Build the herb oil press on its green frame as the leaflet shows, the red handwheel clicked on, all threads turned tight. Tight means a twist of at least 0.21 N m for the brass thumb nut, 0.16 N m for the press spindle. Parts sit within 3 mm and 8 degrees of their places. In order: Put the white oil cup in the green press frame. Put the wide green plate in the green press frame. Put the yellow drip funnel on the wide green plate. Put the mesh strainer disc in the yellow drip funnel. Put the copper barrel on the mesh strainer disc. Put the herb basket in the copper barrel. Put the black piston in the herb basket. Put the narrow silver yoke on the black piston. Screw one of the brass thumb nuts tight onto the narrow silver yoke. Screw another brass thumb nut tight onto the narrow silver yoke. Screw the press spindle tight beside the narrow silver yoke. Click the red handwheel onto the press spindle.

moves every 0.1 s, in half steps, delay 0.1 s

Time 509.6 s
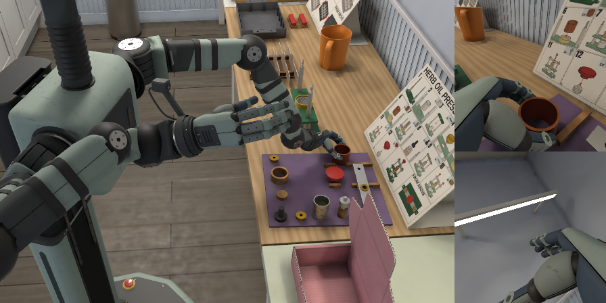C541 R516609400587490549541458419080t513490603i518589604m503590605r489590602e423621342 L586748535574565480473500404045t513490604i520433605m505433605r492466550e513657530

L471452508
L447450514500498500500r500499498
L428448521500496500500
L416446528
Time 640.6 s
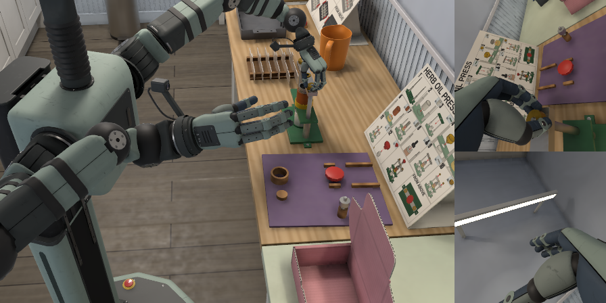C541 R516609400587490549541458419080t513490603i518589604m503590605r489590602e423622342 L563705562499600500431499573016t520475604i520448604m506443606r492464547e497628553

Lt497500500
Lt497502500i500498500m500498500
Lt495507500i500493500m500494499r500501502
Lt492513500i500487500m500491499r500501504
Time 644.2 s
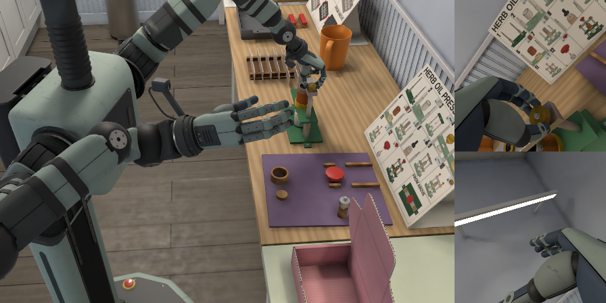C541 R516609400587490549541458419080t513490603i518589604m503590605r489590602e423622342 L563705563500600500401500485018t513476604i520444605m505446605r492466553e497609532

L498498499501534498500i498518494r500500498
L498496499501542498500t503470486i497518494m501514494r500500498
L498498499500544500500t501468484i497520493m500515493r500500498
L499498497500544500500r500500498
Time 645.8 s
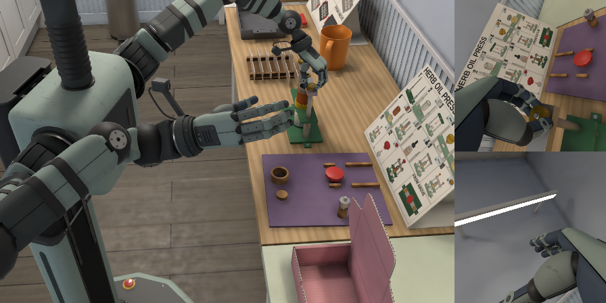C541 R516609400587490549541458419080t513490603i518589604m503590605r489590602e423621342 L563705563500600501416499554017t520475604i520445605m505446605r492464547e497622548

L497498501500496500500t486473488i498516495
hold
hold
Lt486473487i497515494
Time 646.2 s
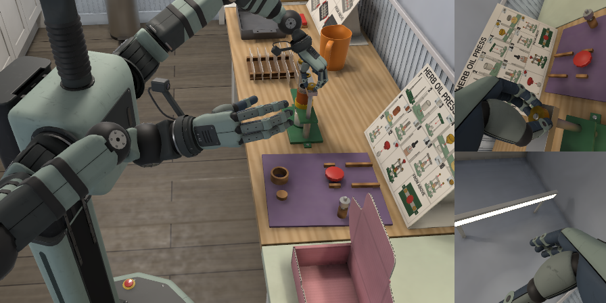C541 R516609400587490549541458419080t513490603i518589604m503590605r489590602e423622342 L563705562499600501415499552016t518475604i522446605m504446605r492464547e497621547

Li497512495m501513494
L499500502500500500500t487475488i497511496m501512494
hold
hold
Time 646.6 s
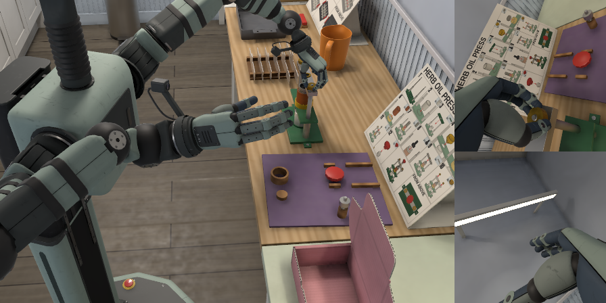C541 R516609400587490549541458419080t513490603i518589604m503590605r489590602e423621342 L563705562499600500414499552017t516475604i521447605m505444605r492464547e497621547

hold
Lt492483494i498507498m500509497
Lt498496499i500502500m500502500
Lt500501500i500499500m500499500
hold
Lt498501500i500499500m500499500
Li500499500m500499500
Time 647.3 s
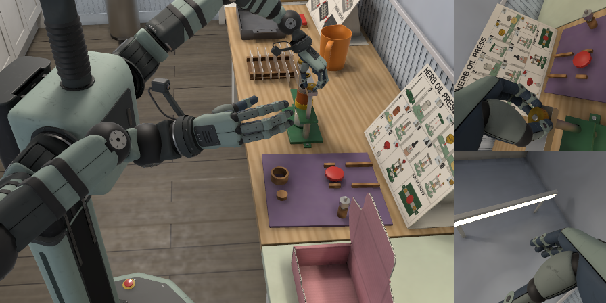C541 R516609400587490549541458419080t513490603i518589604m503590605r489590602e423622342 L563705562499600501415499552021t518478604i521445605m504442605r492464547e497621547

Lt498503500i500497500m500496500
Lt496508500i499492500m501492500r500501503
Lt494511500i499489500m501492500r500502505
Lt496508500i499492500m501495500r500502507
Lt498503500i499497500m500499500
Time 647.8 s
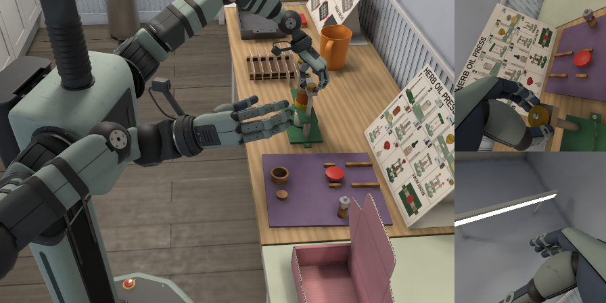C541 R516609400587490549541458419080t513490603i518589604m503590605r489590602e423621342 L563706563499600501415499552038t514486604i521436605m505435605r492466550e497621547

Lr500500504
Lt500499500
hold
hold
L498478499
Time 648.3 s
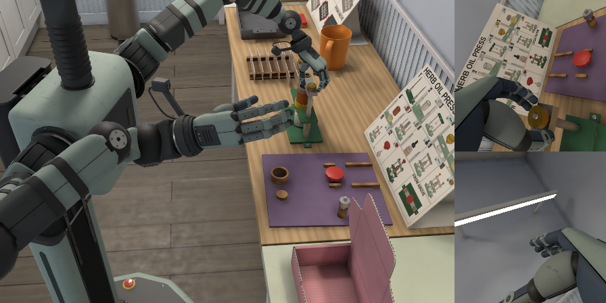C541 R516609400587490549541458419080t513490603i518589604m503590605r489590602e423621342 L563706563499600501415499552040t513487604i520435605m505435605r492466555e497621547

L499462494
L503468469501502498500
L508484439501504498500
L512500413500504500500
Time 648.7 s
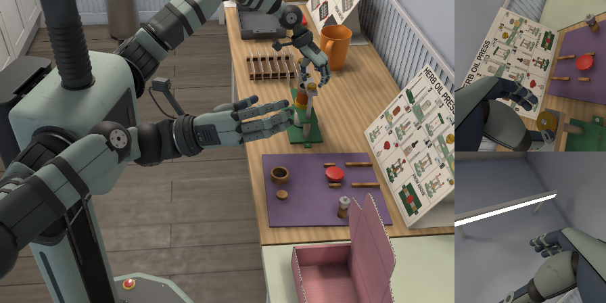C541 R516608401587490549541458419080t513490603i518589604m503590605r489590602e423621342 L564700559500600501415500553040t513487604i520435605m505435605r492466555e497616542

L515514401500504500500
L515522396500506500500
L514526395500506500500t500501500i500499500m500499500
L514528395500504500500
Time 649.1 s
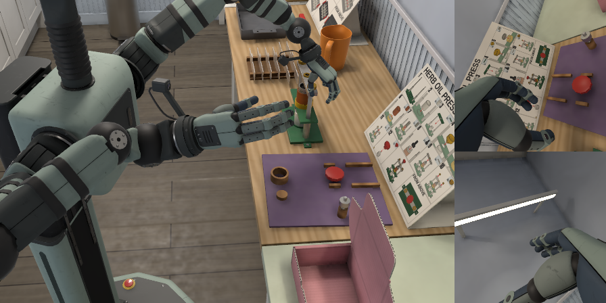C541 R516609400587490549541458419080t513490603i518589604m503590605r489590602e423621342 L568704537500600501417499556040t513487604i520435605m505435605r492466555e501614529

L514528398500504500500
L514530398500506500500
L514532398498506499500
L514534398498506499500
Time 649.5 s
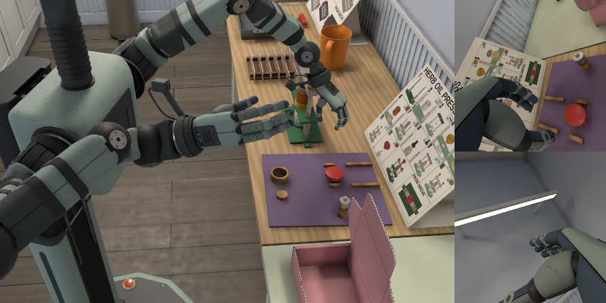C541 R516609400587490549541458419080t513490603i518589604m503590605r489590602e423621342 L571711515500600501420499559041t513488604i520434605m505434605r492466555e505617517

L515534401
L515534401501504498500
L516534402501506498500
L516536406500506500500
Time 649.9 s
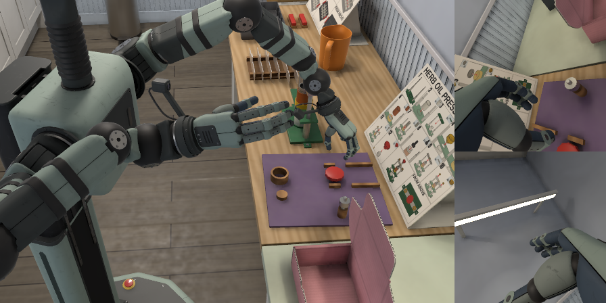C541 R516609400587490549541458419080t513490603i518589604m503590605r489590602e423621342 L575719493500600501422499562041t513488604i520434605m505434605r492466555e509623505

L515536415498504499500
L510534443
L505530473498502499500
L501518491
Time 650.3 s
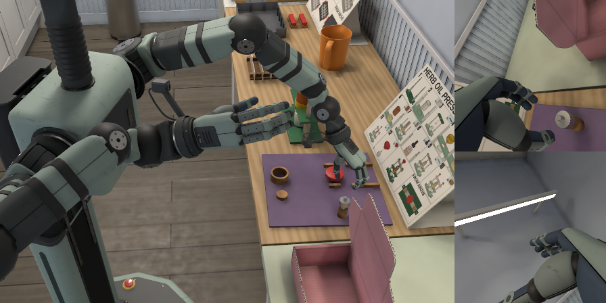C541 R516609400587490549541458419080t513490603i518589604m503590605r489590602e423621342 L578727477500600500423500564041t513488604i520434605m505434605r492466555e511631498

hold
hold
hold
hold
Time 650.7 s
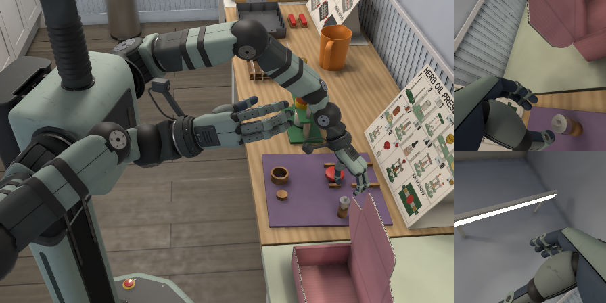C541 R516609400587490549541458419080t513490603i518589604m503590605r489590602e423621342 L579728477500600500424500565041t513488604i520434605m505434605r492466555e511632498

hold
L500500504
L499500506
hold
hold
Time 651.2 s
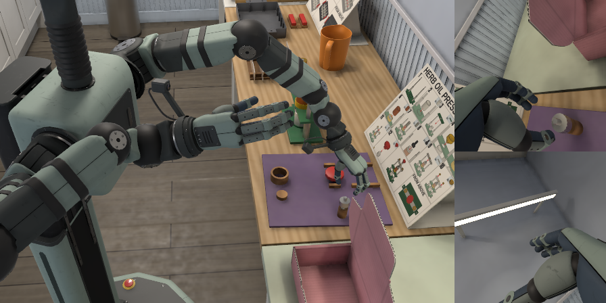C541 R516609400587490549541458419080t513490603i518589604m503590605r489590602e423621342 L579728477500600500424500565041t513488604i520434605m505434605r492466555e511632499

hold
L498516499
L498536499502500501500
L497548501
L498546499
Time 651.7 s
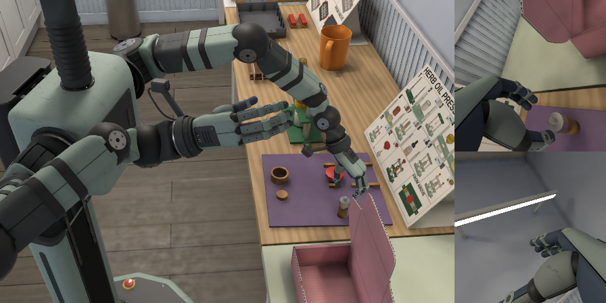C541 R516609400587490549541458419080t513490603i518589604m503590605r489590602e423621342 L579733477500600501424499565041t513488604i520434605m505434605r492466555e513637498

L499542502
L499532502
L497518501
hold
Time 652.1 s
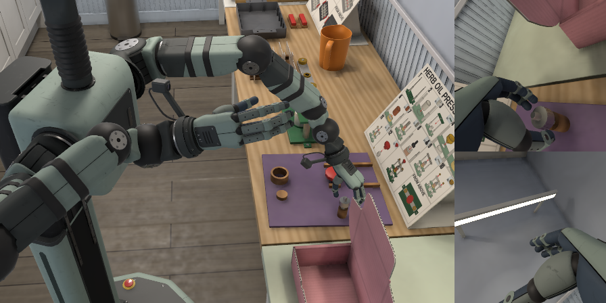C541 R516609400587490549541458419080t513490603i518589604m503590605r489590602e423621342 L579742477500600501424499565041t513488604i520434605m505434605r492466555e514643499

hold
Lt500498500i500502500m500501500
Lt500495500i500505500m500505500
hold
Lt500496500i500505500m500505500
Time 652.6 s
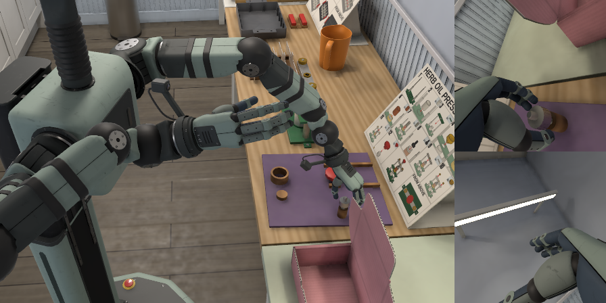C541 R516609400587490549541458419080t513490603i518589604m503590605r489590602e423621342 L579742477500600501424499565036t513485604i520437605m505436605r492466555e514643499

Lt500496500i500505500m500505500
Li500505500m500505500
Lt500497500i500505500m500505500
Lt500497500i500505500m500505500
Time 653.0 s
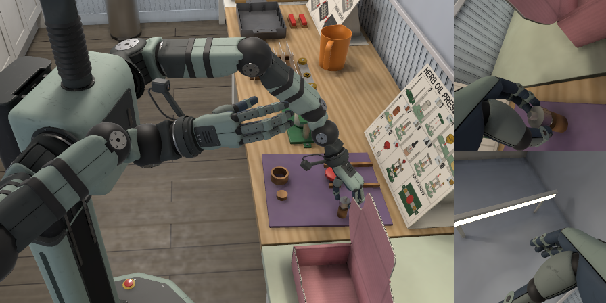C541 R516609400587490549541458419080t513490603i518589604m503590605r489590602e423621342 L579742477500600501424499565026t513481604i520442605m505442605r492466555e514643499

Lt500496500i500505500m500505500
Lt499500500i500501500m501500500
Lt500493499i499503499m500502499
Lt501485496i499506498m500506497r500500497
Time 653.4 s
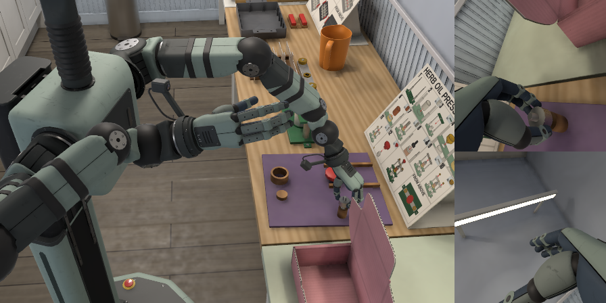C541 R516609400587490549541458419080t513490603i518589604m503590605r489590602e423621342 L579742477500600501424499565024t513481605i520445606m505445606r492466555e514643499

Lt502479494i499509497m499509496
Lt502481494i499509497
Lt502481494i498511496m500510496r500500498
Li498511497r500500498
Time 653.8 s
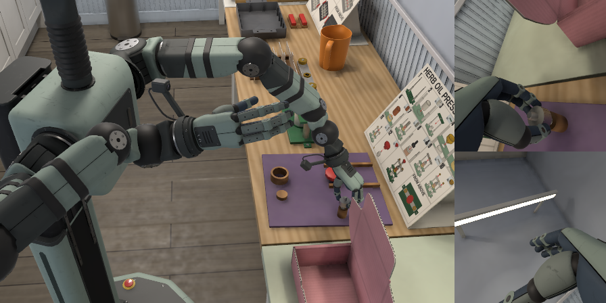C541 R516609400587490549541458419080t513490603i518589604m503590605r489590602e423621342 L579742477500600501424499565020t513478604i520445605m505445605r492466552e514643499

Lr500500498
L499496502r500500498
L497482501
L497464501r500499498
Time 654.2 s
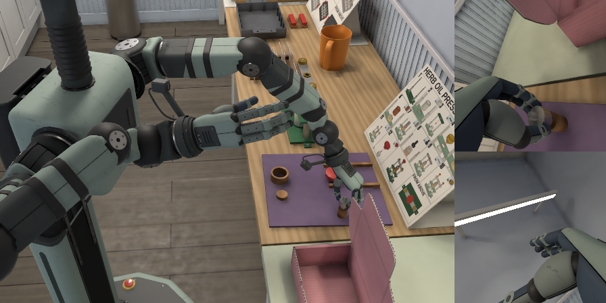C541 R516609400587490549541458419080t513490603i518589604m503590605r489590602e423621342 L579741477500600501424499565020t513478604i520446605m506445605r492466550e514642499

L496452502
L496448507
L493450526500496500500r500499498
L490454550500494500500
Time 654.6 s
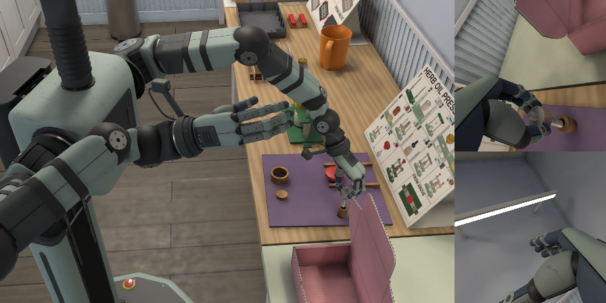C541 R516609400587490549541458419080t513490603i518589604m503590605r489590602e423621342 L578731479500600501423499564020t513478604i520446605m506445605r492465548e512633499

L486452571500492500500
L485450585500490500500
L484448589500490500500
L486448590500488500500
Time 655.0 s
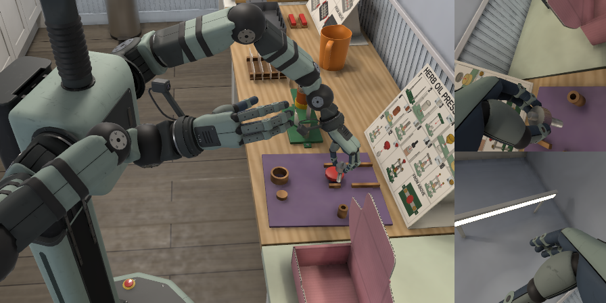C541 R516609400587490549541458419080t513490603i518589604m503590605r489590602e423621342 L576720496500600501419500558020t513478604i520446605m506445605r492464547e509623507

L487446589500488500500
L487446589500490500500
L487446589500490500500
L486448590499488502500
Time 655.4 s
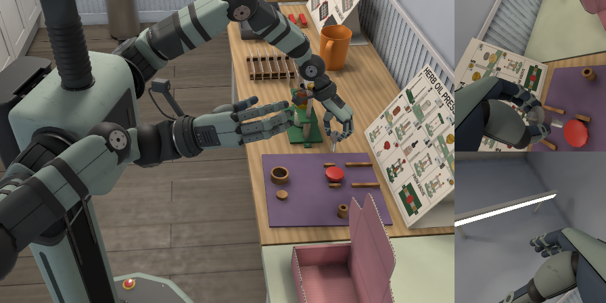C541 R516609400587490549541458419080t513490603i518589604m503590605r489590602e423622342 L573709516500600501414500551020t513478604i520446605m506445605r492464547e504615517

L487450589499490502500
L486450590500490500500e480484539
L486450590500488500500
L488450591500488500500
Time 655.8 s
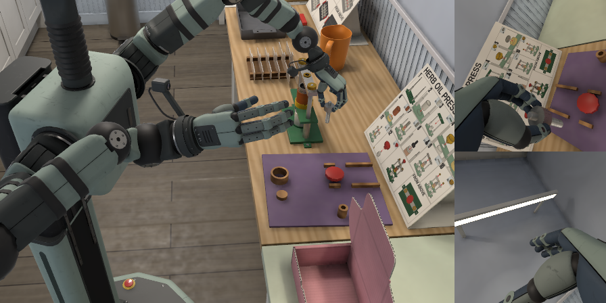C541 R516609400587490549541458419080t513490603i518589604m503590605r489590602e423622342 L571699535500600500410500544020t513478604i520446605m506445605r492464547e499610527

L486454590500490500500
L484458594500490500500
L483462595500488500500
L483466595501488498500
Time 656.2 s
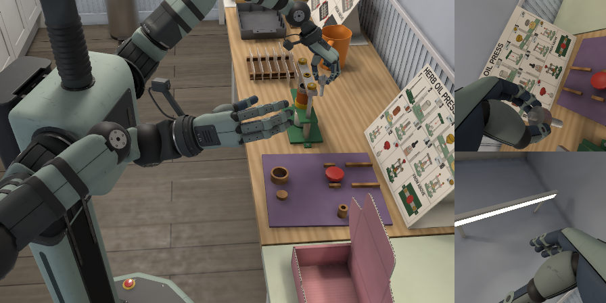C541 R516609400587490549541458419080t513490603i518589604m503590605r489590602e423622342 L568690556500600500407500536020t513478604i520446605m506445605r492464547e493609538

L480476596501490498500
L478484595500490500500
L478498585500490500500
L480510570500490500500
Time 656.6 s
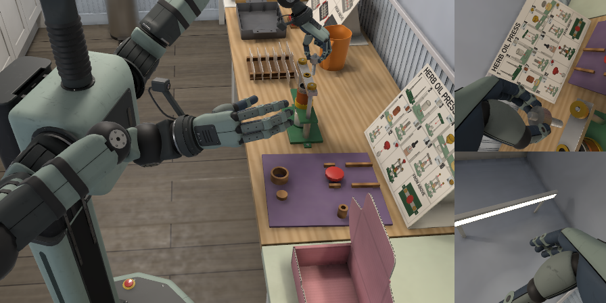C541 R516609400587490549541458419080t513490603i518589604m503590605r489590602e423622342 L564687576500600500404500529020t513478604i520446605m506445605r492464547e489612549

L485520543
L494522517
L496512502
hold
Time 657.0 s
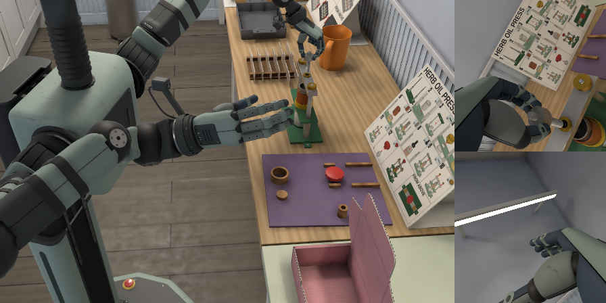C541 R516609401587490549541458419080t513490603i518589604m503590605r489590602e423622342 L562691582500600500404500527020t513478604i520446605m506445605r492464547e489616553

L497496498
hold
L497498498
L498502496503500499500
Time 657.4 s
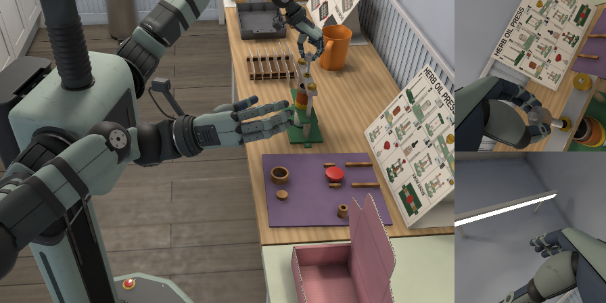C541 R516609400587490549541458419080t513490603i518589604m503590605r489590602e423622342 L562691582500600500404500527020t513478604i520446605m506445605r492464547e489616553

L499506497t503481494m499510497
L499506497
L497506498
L497506498
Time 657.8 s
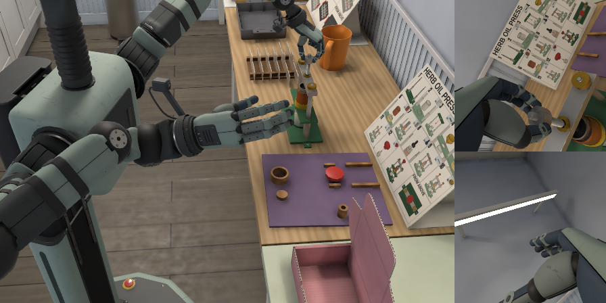C541 R516609400587490549541458419080t513490603i518589604m503590605r489590602e423622342 L563693582500600501404500527020t514478604i520446606m505446605r492464547e490617553

L497506498
L497506498
L497504498
L497502498
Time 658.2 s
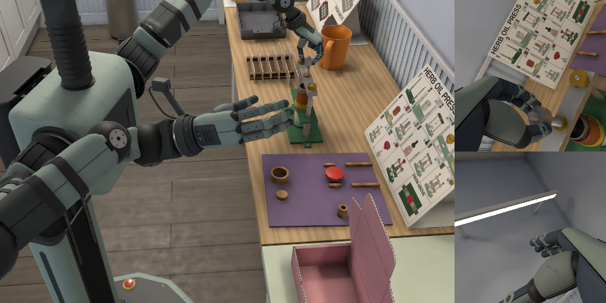C541 R516609400587490549541458419080t513490603i518589604m503590605r489590602e423622342 L562695582500600501404500527020t515479604i520446606m505446605r492464547e490617553

hold
Lt500481494m500508496
hold
Lt500485496i499508497m500506497
Lt500495499i500503499m500502499
L497498501497500501500t500501500i500499500m500500501
L506500499
L514502497t500501500i500499500m500499500
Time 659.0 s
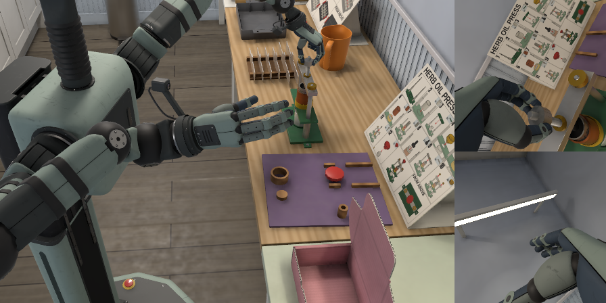C541 R516609400587490549541458419080t513490603i518589604m503590605r489590602e423622343 L563695582500600500404500527023t515480604i521444606m505445606r492464547e490619554

L520500506i500499500
L522498514t500499499i500497500m500496499
L528498512t498500499i500493500m500492500r500501502
L532498501t497500499i500492500m500491500r500502505
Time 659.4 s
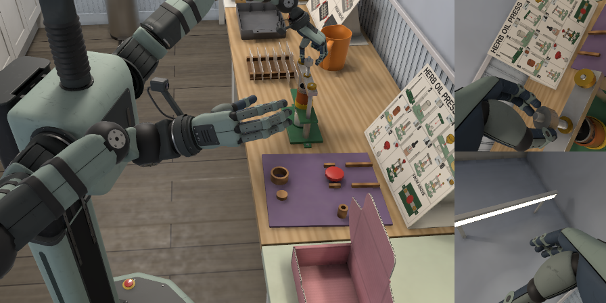C541 R516608400587490549541458419080t513490603i518589604m503590605r489590602e423622343 L566695584499600500404499527033t515488605i520442606m505443605r492464547e492624556

L527496486t498498499r500502507
L519496474t499497500
L505494465t502496500r500500504
L493494462
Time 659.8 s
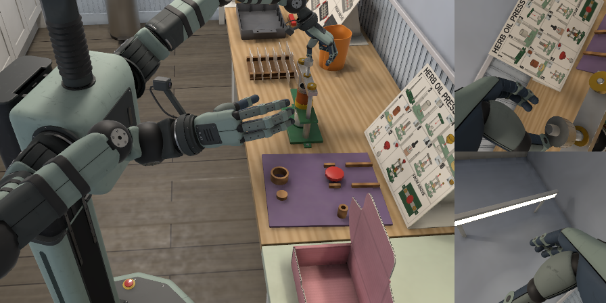C541 R517609401587490549541458419080t513490603i518589604m503590605r489590602e423622342 L572696582499600500404499527041t506489603i520435606m505435605r492466553e494625554

L480496468t509497501
L468496475t514501502r500500501
L461498490t515508503
L460502508t512513503
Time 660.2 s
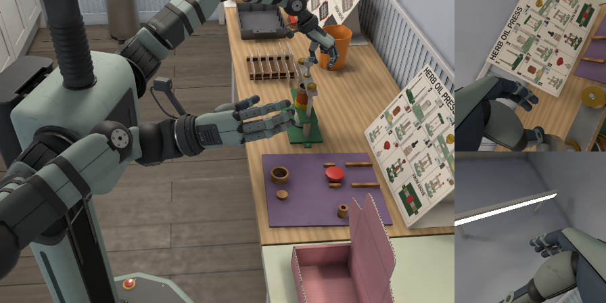C541 R517609400587490549541458419080t513490603i518589604m503590605r489590602e423622342 L569695576500600500404500528028t511476603i520435606m505435605r492466555e493619551

L471504527t506514502
L489502533t502510500
L505500529t496501500
L516500519t493497499
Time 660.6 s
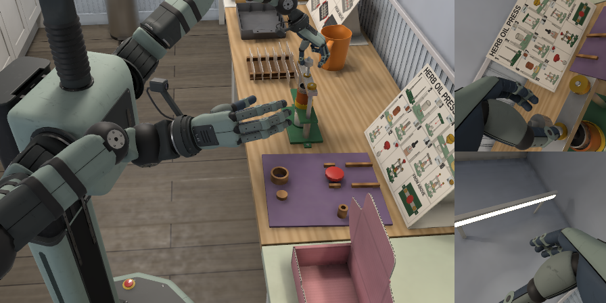C541 R516608401587490549541458419080t513490603i518589604m503590605r489590602e423622342 L565696582500600500404500527043t520490605i520435606m505435605r492466556e491621554

L522498509
L527496498t496495499
L523496486t499494500
L518498476
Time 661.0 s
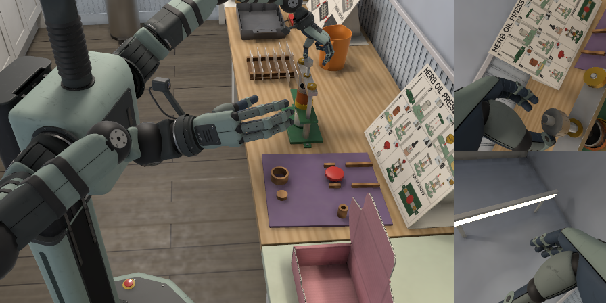C541 R516609401587490549541458419080t513490603i518589604m503590605r489590602e423622342 L570696584499600500404499527041t510489604i520435606m505435605r492466556e493626556

L506498468t503495500
L493496462t505495500
L478496467t508497500
L466498479t510503501
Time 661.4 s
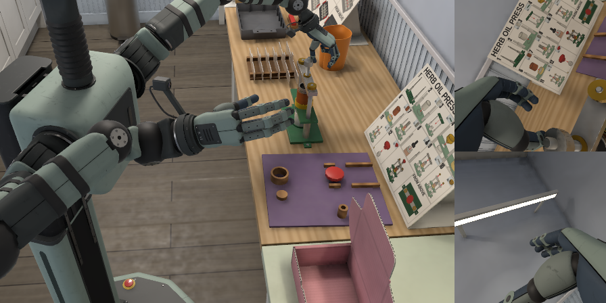C541 R517609401587490549541458419080t513490603i518589604m503590605r489590602e423622342 L572696578500600500404500527031t507479603i520435606m505435605r492466556e494621552

L463500496t508507502
L464502513t505510502
L474504526t501511501
L487504532t499509500
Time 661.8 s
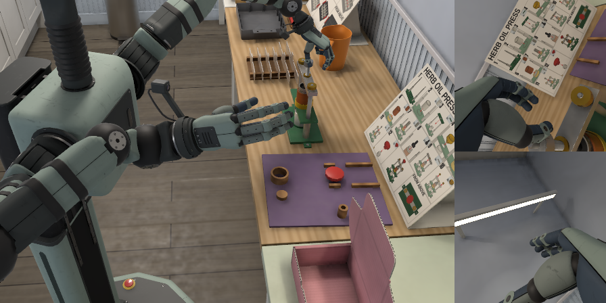C541 R516609400587490549541458419080t513490603i518589604m503590605r489590602e423622342 L565696577500600500404500527034t518482605i520435606m505435605r492466556e492619552

L503500530t496505500
L514498523t494502500
L523498512t495499500
L526498500t496497500
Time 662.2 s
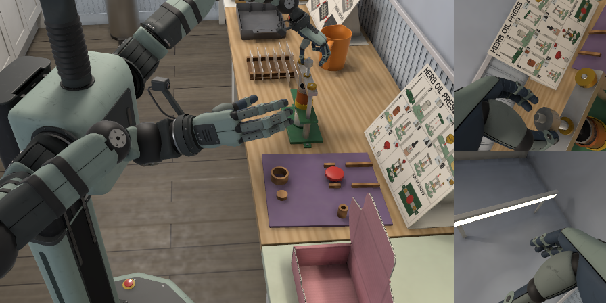C541 R516609401587490549541458419080t513490603i518589604m503590605r489590602e423622343 L567696584500600500404500527043t514491605i520435606m505435605r492466556e492624556

L523498486t498496500
L516496475t500495500
L504496467t502495500
L494496464t505495500
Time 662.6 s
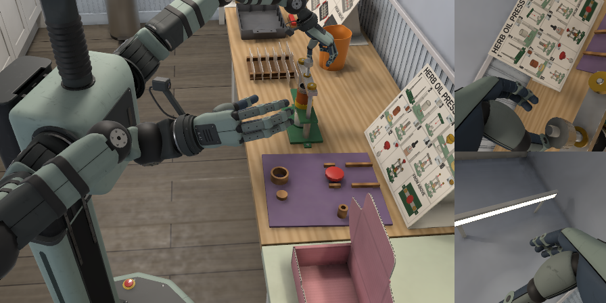C541 R516609401587490549541458419080t513490603i518589604m503590605r489590602e423622342 L572696582499600500404499527041t506489604i520435606m505435605r492466556e494625554

L480498468t509496501
L466498474t513500501
L460500492t513506502
L460502511t510510501
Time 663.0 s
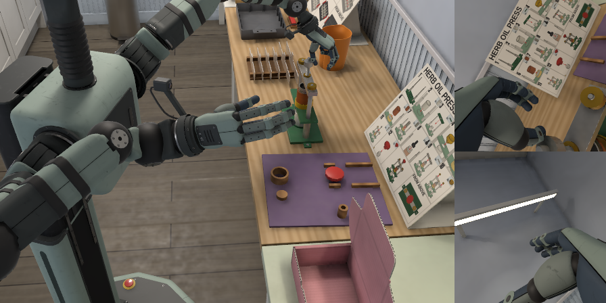C541 R517609400587490549541458419080t513490603i518589604m503590605r489590602e423622342 L569696576500600500404500527029t512477603i520435606m505435605r492466556e493619551

L473502528t504510501
L489502533t500507500
L505502529t496504500
L515500521t494501500
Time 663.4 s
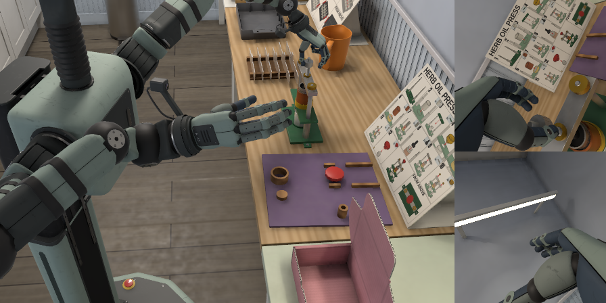C541 R516608401587490549541458419080t513490603i518589604m503590605r489590602e423622343 L565696582500600500404500527041t520489605i520435606m505435605r492466556e491621555

L522498509t493498500
L527496498t495495500
L523496486t497494500
L516498475t500493500
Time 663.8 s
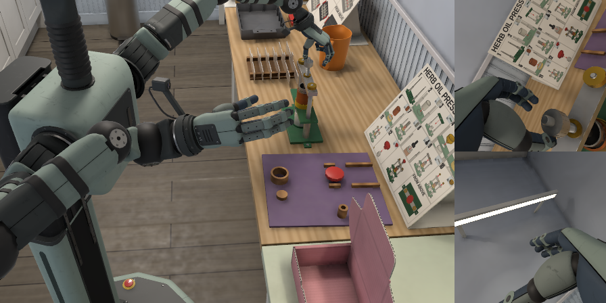C541 R516609401587490549541458419080t513490603i518589604m503590605r489590602e423622342 L570696584499600500404499527042t510490604i520435606m505435605r492466556e493626556

L504498467
L493496465t505495500
L479498470t509497501
L466498479t511502501
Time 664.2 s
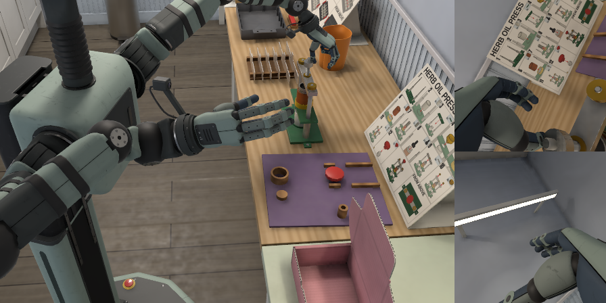C541 R517609401587490549541458419080t513490603i518589604m503590605r489590602e423622342 L572696578500600500404500527032t505480603i520435606m505435605r492466556e494622552

L461500495t510507501
L462502512t507510501
L472504525t503511501
L486504534t499510501
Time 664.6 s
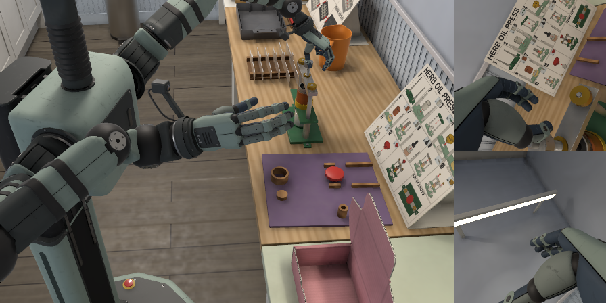C541 R516609400587490549541458419080t513490603i518589604m503590605r489590602e423622342 L565696577500600500404500527034t518482604i520435606m505435605r492466556e492619552

L504500531t497506501
L516500524t495502500
L522498509t495499500
L525498497t496497500
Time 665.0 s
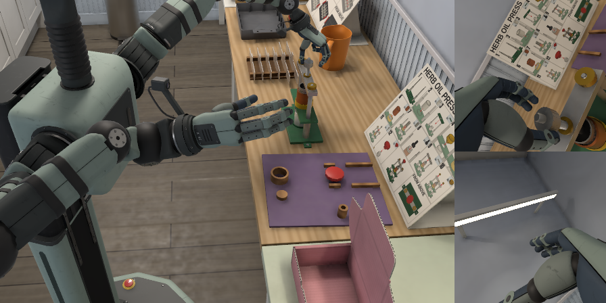C541 R516609401587490549541458419080t513490603i518589604m503590605r489590602e423622343 L567697584499600500404500527044t515492605i520435606m505435605r492466556e492624556

L523496486t497495500
L518496476t500493500
L506496468t502492500
L494496464t505492500
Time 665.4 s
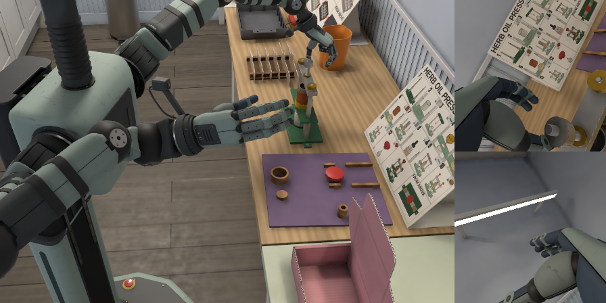C541 R516608401587490549541458419080t513490603i518589604m503590605r489590602e423622342 L572697582500600500404500527042t506490604i520435606m505435605r492466556e494625555

L479496466t510494500
L466498474t513499500
L460500492t512505501
L461502513t508509501
